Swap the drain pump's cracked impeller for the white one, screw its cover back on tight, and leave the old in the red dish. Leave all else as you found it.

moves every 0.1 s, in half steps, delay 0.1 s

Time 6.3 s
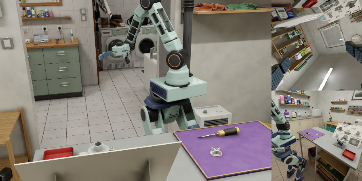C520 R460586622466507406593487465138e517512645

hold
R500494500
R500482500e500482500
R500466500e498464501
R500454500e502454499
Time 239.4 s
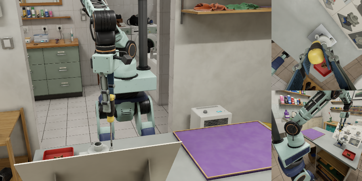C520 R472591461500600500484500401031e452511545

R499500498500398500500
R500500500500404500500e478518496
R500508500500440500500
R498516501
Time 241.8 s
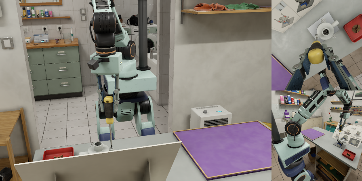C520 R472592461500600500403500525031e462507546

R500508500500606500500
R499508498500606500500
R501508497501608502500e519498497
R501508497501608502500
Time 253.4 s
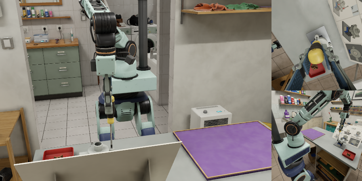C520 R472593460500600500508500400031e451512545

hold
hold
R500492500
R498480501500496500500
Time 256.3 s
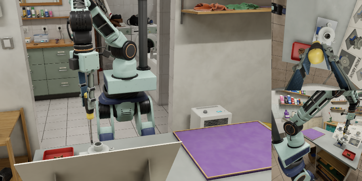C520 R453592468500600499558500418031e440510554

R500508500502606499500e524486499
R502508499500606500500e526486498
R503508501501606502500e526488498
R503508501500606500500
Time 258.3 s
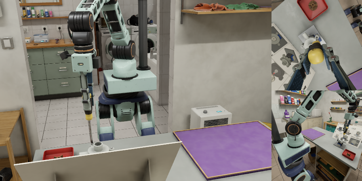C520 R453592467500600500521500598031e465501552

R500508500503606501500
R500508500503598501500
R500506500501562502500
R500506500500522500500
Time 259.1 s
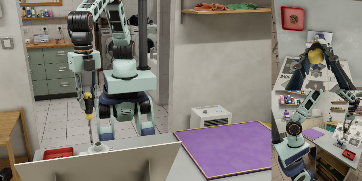C520 R453592467501600500583500556031e470501551

R501492502500444500500e484500504
R501494502500412500500e477500503
R500498500500400500500
R502500499502398499500
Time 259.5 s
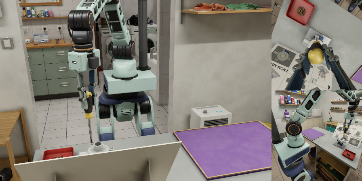C520 R453591467500600500546500589031e467501551

R503500501501398497500
R500500500499398498500
R501500502500398500500
R501498502500398500500
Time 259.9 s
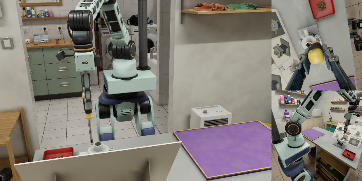C520 R453591467500600500471500596031e463501552

R500498500500398500500e475504504
R498500501500398500500
R499500503500398500500
R501500502500398500500
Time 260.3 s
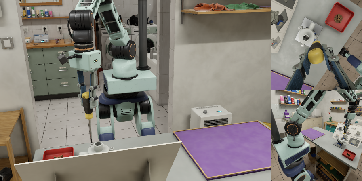C520 R453591467500600500412500548031e459502553

R500500500500398500500
R500500500502398499500
R500498500502398499500e472508503
R498498501500398500500
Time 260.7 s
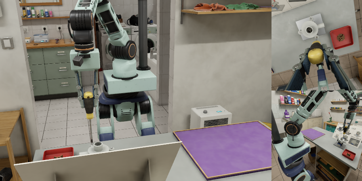C520 R453591468500600500404500472031e455503553

R498500501499398498500
R500500500499396498500
R499500498500398500500
R500500500500398500500
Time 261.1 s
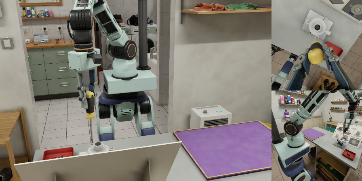C520 R453591468500600500451500413031e449505554

R500500500500396500500e471516501
R498500501500398500500
R497500499500400500500
R499500498499406498500
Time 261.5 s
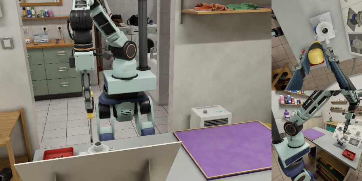C520 R452591468500600500526500403031e444508554

R499506498500440500500
R500512500500486500500
R503510501500540500500
R501504502500584500500
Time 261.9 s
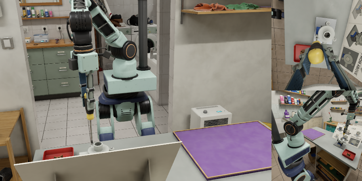C520 R452592467500600500554500416031e441510554

R501504502500602500500e521488501
R503504501501606502500
R503504501501606502500
R500504500500606500500
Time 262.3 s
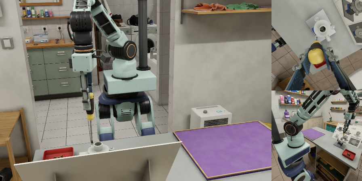C520 R453592468500600500481499402031e445507554

R500504500500606500500
R502504499500606500500
R502506499500608500500e521494496
R502506499500608500500
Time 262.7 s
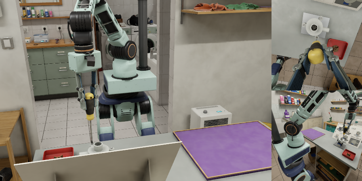C520 R453592468500600500417500445031e451504554

R502506499500606500500
R502506499502606499500
R502506499500606500500
R502506499500606500500
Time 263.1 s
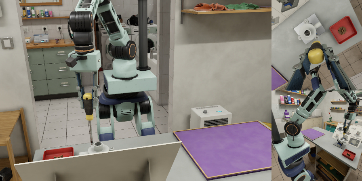C520 R453592468500600500402500521031e456503553

R502506499500606500500
R499506498502606499500e515498495
R499506498502606499500
R499506498500606500500
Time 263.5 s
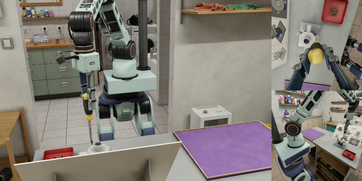C520 R453592467500600500447500585031e461502552

R500506500501606502500
R500506500501608502500
R500506500500606500500
R500506500500606500500e513502495
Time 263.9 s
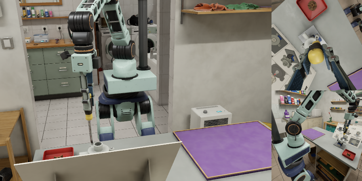C520 R453592467500600500524500597031e466501551

R499506498503606501500
R497506499502598499500
R498506501500562500500
R501506502
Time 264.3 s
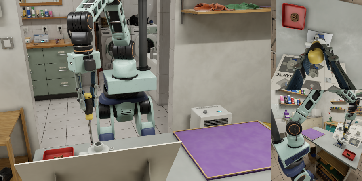C520 R453592467501600500582499557031e469502551

R500506500501504502500
R500506500
hold
R500504500
R500498500502492499500
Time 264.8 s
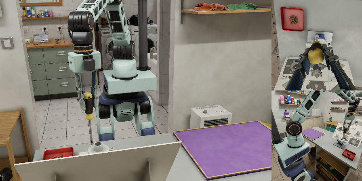C520 R453592467500600499585500553031e470501551

R500492500502476499500
R501492502500444500500
R501494502500414500500
R500498500500400500500
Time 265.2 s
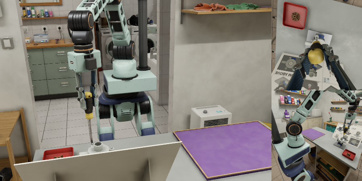C520 R453591467500600500571500571031e469501551

R499500498500398500500
R500500500500398500500e475502504
R503498501502396499500
R501498502502396499500
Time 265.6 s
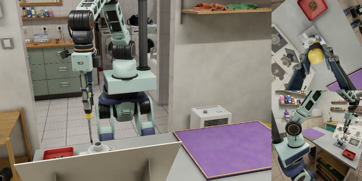C520 R453591467500600500502500600031e465501552

R501500502499398498500
R501502502499398498500
R500500500500398500500
R500500500500396500500
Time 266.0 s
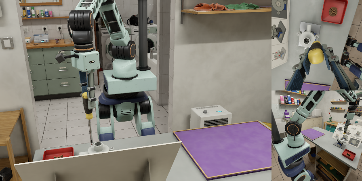C520 R453591467500600500432500573031e461502553

R498500501500396500500e475504504
R499498503500398500500
R498498501500398500500
R500500500500398500500
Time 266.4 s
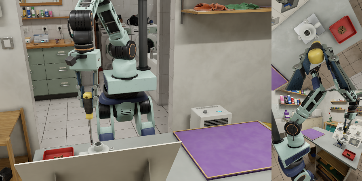C520 R453591468500600500400500503031e456503553

R498500501500398500500
R500500500500398500500e471510501
R500500500500398500500
R498500501500398500500
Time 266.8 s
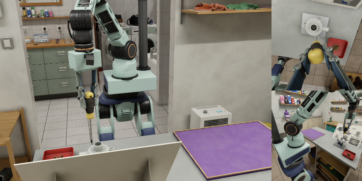C520 R453591468500600500427500432031e451504554

R498500501500396500500
R499498498500398500500
R499498498500398500500
R499500498500396500500
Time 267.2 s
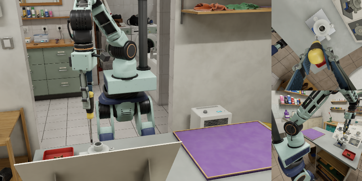C520 R453591468500600500495500400031e446506554

R500502500500404500500e470518498
R500506500500442500500
R500512500500488500500
R503508501499542498500
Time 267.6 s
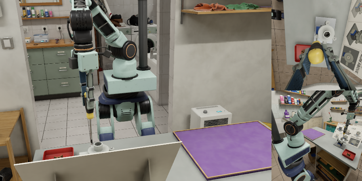C520 R452591467500600500556500417031e441509554

R500504500500584500500
R500504500500602500500
R503504501500604500500
R503504501500604500500
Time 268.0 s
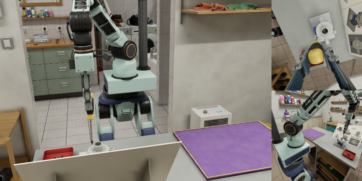C520 R452592468500600499508499400031e444507554

R502504499502606499500
R502504499502606499500e522494495
R503504501501604502500
R503504501500606500500
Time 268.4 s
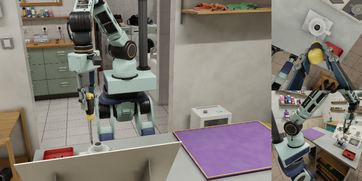C520 R453592468500600500435500424031e450505554

R500504500500606500500
R502504499502606499500
R502504499502606499500e517498494
R502504499500604500500
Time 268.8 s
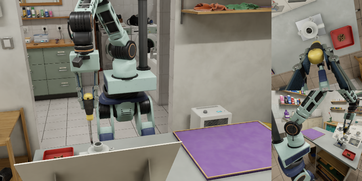C520 R453592468500600500400500494031e456503553

R500504500500604500500
R502504499500606500500
R502504499502606499500
R501504497502606499500
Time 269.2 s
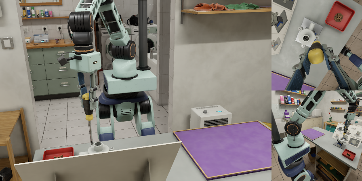C520 R453592467500600500426500567031e460502553

R500504500500606500500e515500495
R500504500501604502500
R500504500500606500500
R499506498502606499500
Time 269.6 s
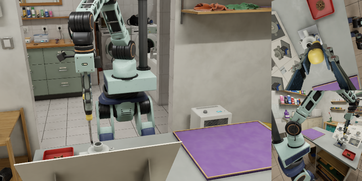C520 R453592467500600500496500600031e464502552

R500506500503606501500
R500506500501606502500
R498506501501598502500
R498506501500560500500
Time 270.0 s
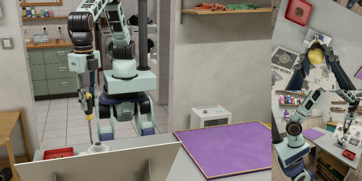C520 R453592467500600500569500572031e469501551

R500504500502522499500
hold
hold
R501498502500490500500
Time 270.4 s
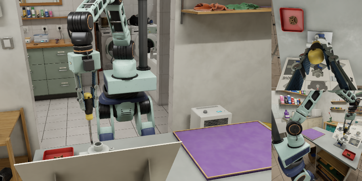C520 R453592467501600500586500551031e471501550

R500492500500474500500
R500492500500442500500e483500502
R502496499500412500500e477500503
R500498500500400500500
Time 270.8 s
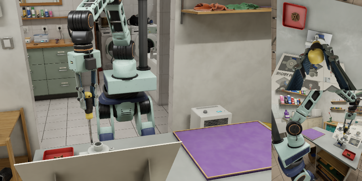C520 R453591467501600500572500569031e469501551

R501498502500398500500
R501498502500398500500
R503500501500398500500
R500500500500398500500
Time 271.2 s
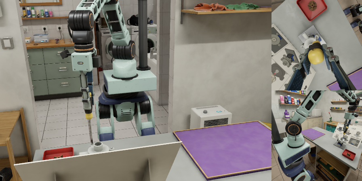C520 R453591467500600500504500600031e465501552

R500500500500398500500
R501498502502398499500e474504502
R501500502502398499500
R498500501500396500500
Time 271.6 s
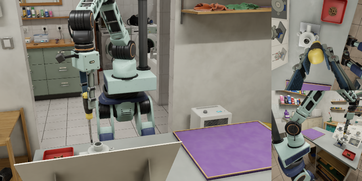C520 R453591467500600500433500574031e461502553

R498500501499398498500
R501498502500398500500
R498500501500398500500
R500500500500398500500
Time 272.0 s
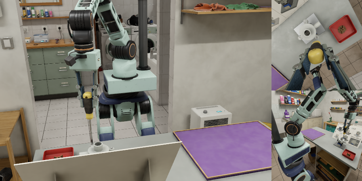C520 R453591468500600500400500505031e456502553

R498500501500396500500e472510503
R498500501500396500500
R498500501500398500500
R499498498500398500500
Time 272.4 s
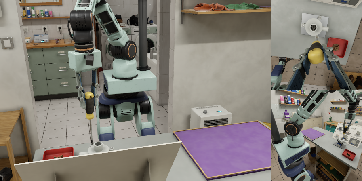C520 R453591468499600500425500433031e451504554

R500500500500398500500
R499500498500398500500
R499500498500398500500e470514499
R500500500500398500500
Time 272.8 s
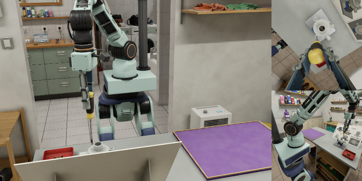C520 R453591468499600500494500400031e447506554

R500500500499406498500
R500506500499440498500
R499512498500486500500
R500510500500540500500
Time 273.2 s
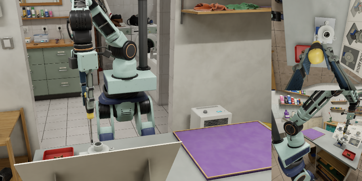C520 R452591468500600499555499416031e441509554

R503504501500584500500
R503504501500604500500
R503504501500606500500e523490497
R502504499500606500500
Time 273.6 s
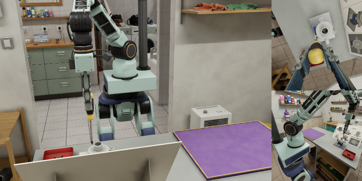C520 R452592468500600499507499400031e445507554

R500504500500608500500
R502504499500608500500
R502504499500606500500
R502504499500606500500
